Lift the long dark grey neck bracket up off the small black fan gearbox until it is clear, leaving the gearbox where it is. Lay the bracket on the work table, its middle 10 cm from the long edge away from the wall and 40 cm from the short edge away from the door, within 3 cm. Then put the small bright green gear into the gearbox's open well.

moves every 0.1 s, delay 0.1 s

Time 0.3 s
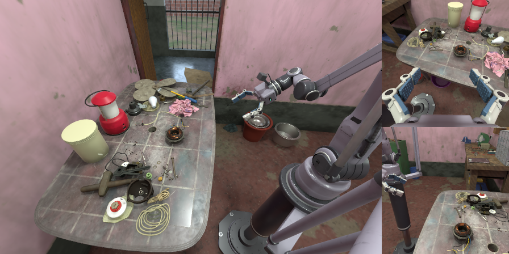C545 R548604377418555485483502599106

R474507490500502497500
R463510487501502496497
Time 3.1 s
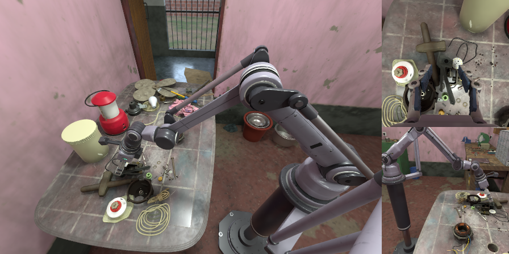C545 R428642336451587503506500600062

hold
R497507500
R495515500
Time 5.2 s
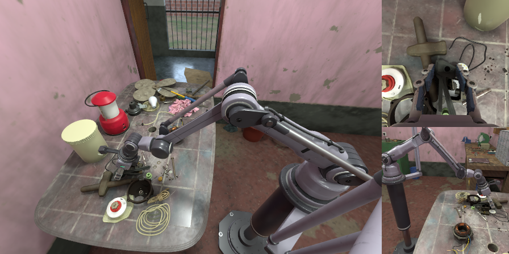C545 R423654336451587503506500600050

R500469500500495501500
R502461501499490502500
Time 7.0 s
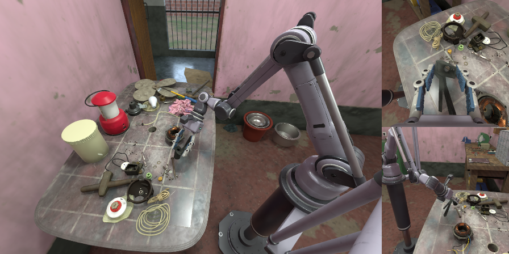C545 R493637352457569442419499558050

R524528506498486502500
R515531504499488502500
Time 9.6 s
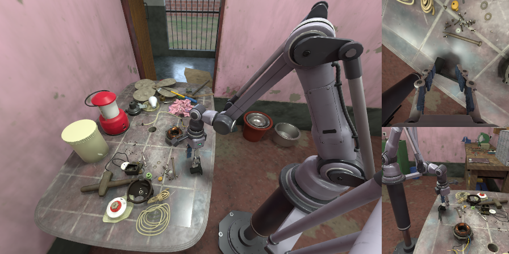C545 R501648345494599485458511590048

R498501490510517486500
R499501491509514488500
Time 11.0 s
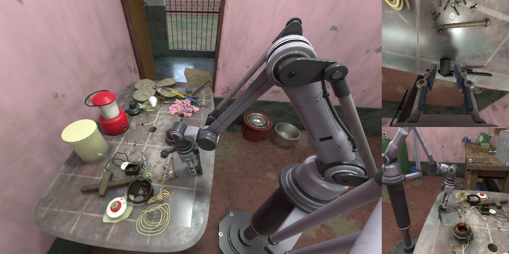C545 R501654340519598502491500600042

R503512500
R503511500
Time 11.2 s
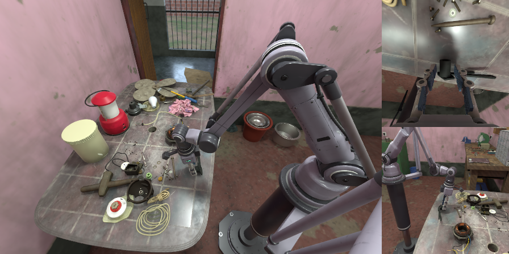C545 R502656340519598502491500600042

R502510500
R501506500
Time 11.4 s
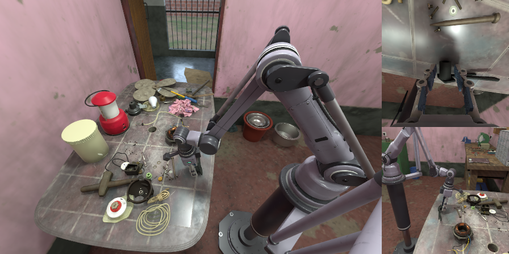C545 R503659340519598502491500600042

hold
hold
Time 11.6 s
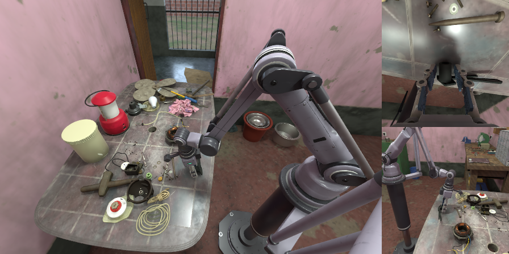C545 R503660340519598502491500600042

R500500500500500500476
hold
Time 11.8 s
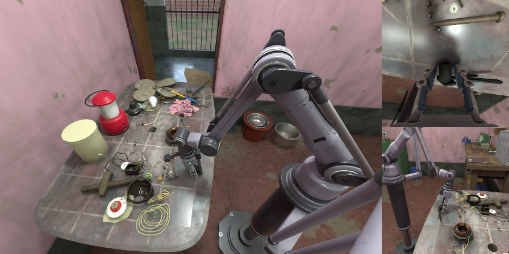C545 R503660340519598502491500600042

hold
hold
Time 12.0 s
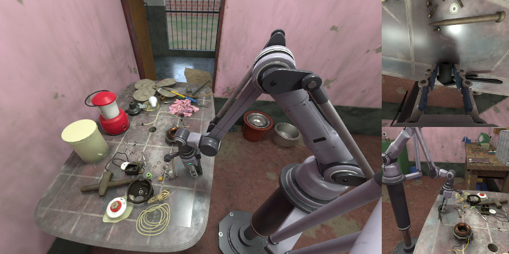C545 R503660340519598502491500600029

hold
hold
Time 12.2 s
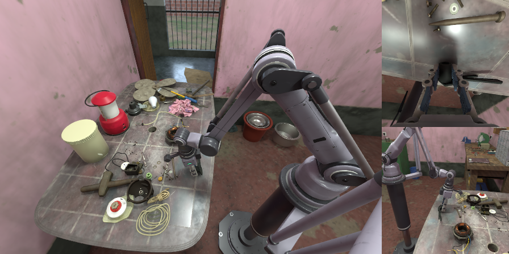C545 R503660340519598502491500600026

R500493502
R501487506
R504490516
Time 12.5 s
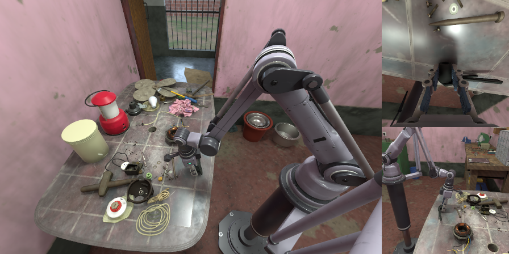C545 R503659340519598502491500600026

R506497524
R505504520
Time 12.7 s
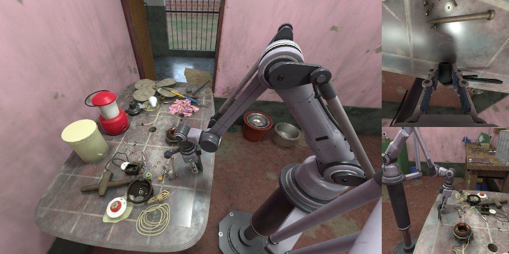C545 R504657343519598502491500600026

R502509510
R500508503
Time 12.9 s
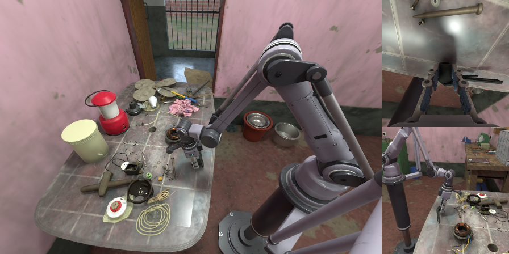C545 R505657348519598502491500600026

R500503501
hold
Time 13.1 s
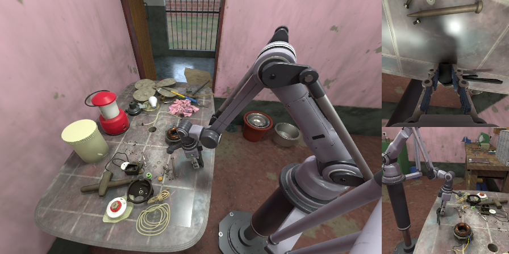C545 R505659349519598502491500600026

hold
hold
R500502500
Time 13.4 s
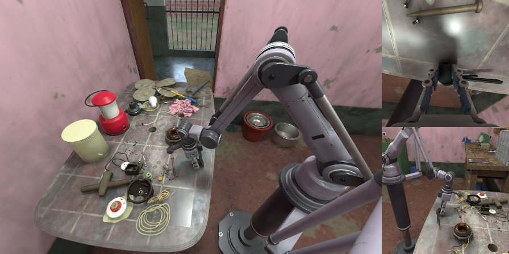C545 R505659349519598502491500600026

R500503500
R500503500
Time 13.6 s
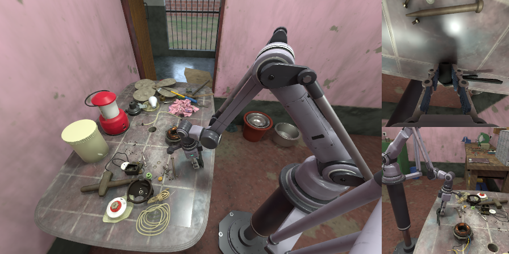C545 R505660349519598502491500600026

R500503500
R500500500
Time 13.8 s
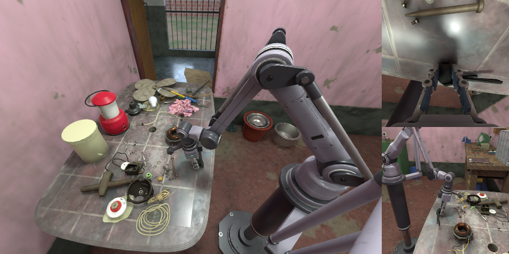C545 R505660349519598502491500600026

hold
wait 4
R500500500500500500515
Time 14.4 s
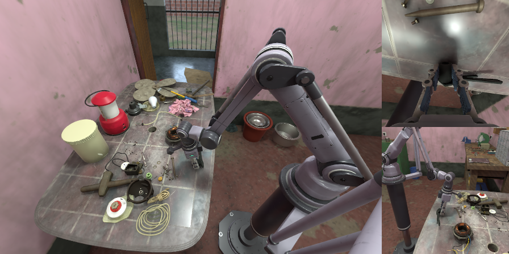C545 R505660349519598502491500600026

hold
hold
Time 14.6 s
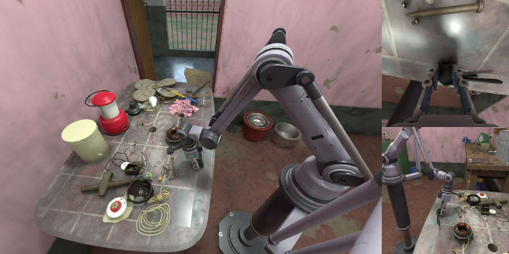C545 R505660349519598502491500600031

hold
hold
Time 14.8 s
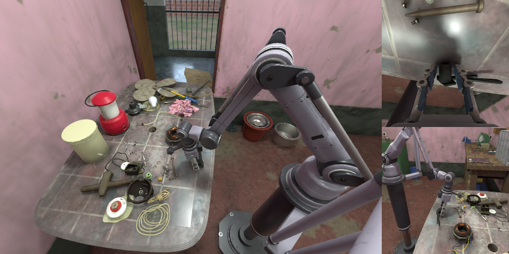C545 R505660349519598502491500600042

hold
R498492500
R496483499499499500500
R495476499498497502500
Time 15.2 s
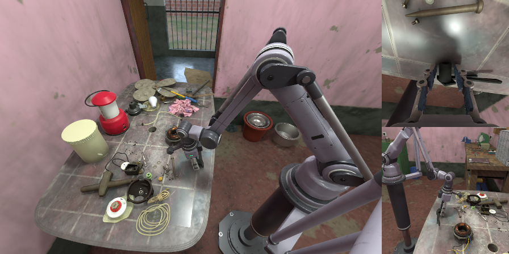C545 R505659349519598502491500600042

R493473499497493504500
R486476497496489507500
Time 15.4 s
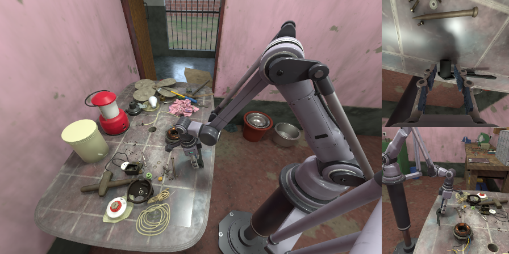C545 R503652349517599501488501599042

R479482495495487509500
R475490494494486509500
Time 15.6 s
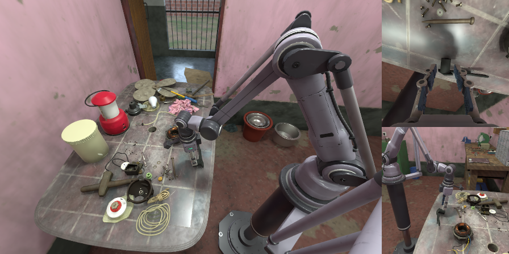C545 R501648348513599499481503598042

R472496494494486509494
R471499493494486510500
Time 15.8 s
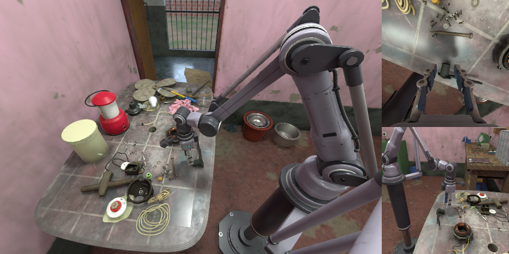C545 R494646347505600495468506595042

R471499493493486510500
R471499493493485510500
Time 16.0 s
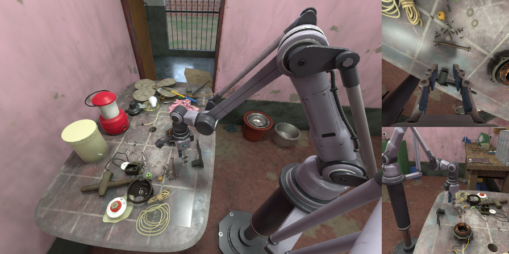C545 R488645345498600491458508590036

R471500493494486509500
R471501493494486509500
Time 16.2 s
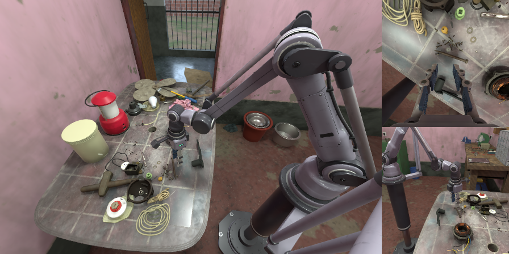C545 R481645344493599485448509585036

R471501493494486510500
R471502494494486510500
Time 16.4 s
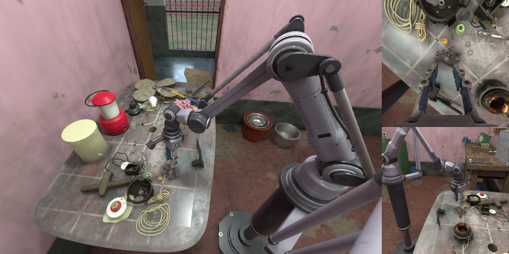C545 R475645342488597480438509578036

R472503493494486509496
R472503493494486509500
